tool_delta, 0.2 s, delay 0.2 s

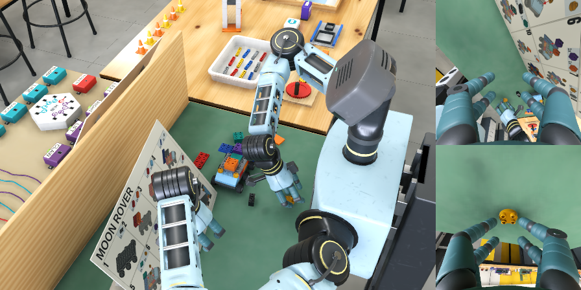R 184 1042 841, 48 88 1, -3 1 100, 33, tips 18 -25 131, 19 24 130, -19 24 130, -19 -24 130. L -61 879 606, 17 97 20, -75 -1 67, 43, tips 19 30 131, 19 -29 131, -19 -30 131, -19 30 131. Base. Camera 1973, -2 71 71, 100 3 0

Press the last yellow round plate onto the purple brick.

R501500502499501500503t500499500i500503501m500503501r500497501 L500500500500500500501t500500500i500500500m500501500r500500500 B500500500
